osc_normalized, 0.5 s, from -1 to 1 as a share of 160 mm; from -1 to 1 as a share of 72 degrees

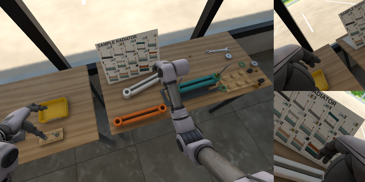R 602 -267 188, -2 11 -99, 100 0 -2, 68, tips 15 5 124, 24 89 125, 5 89 125, -11 40 66, -27 38 60. L 450 311 336, 0 -20 -98, -100 0 0, 96, tips 15 12 123, 26 -105 124, 5 -106 125, -16 -106 122, -40 -102 103. Base. Head -17 64. Camera 219 -18 874, 42 -13 -90, -30 -96 0

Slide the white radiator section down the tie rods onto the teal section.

[0.006, 0.299, -0.495, -0.076, -0.021, 0.179, -0.43, 0.000, 0.000, 0.000, 0.000, 0.000, 0.000, 0.000, 0.000, 0.000, 0.000, 0.000, 0.000, 0.000, 0.000, 0.000, 0.000, 0.000, 0.000, 0.000, 0.000, 0.000, -1.00, 0.000, 0.000, 0.000, 0.000, 0.000, 0.000, 0.000, 0.000, 0.000, 0.000, 0.000, 0.000, 0.000, 0.000, 0.000, 0.000, 0.000, 0.000, 0.000, 0.000]
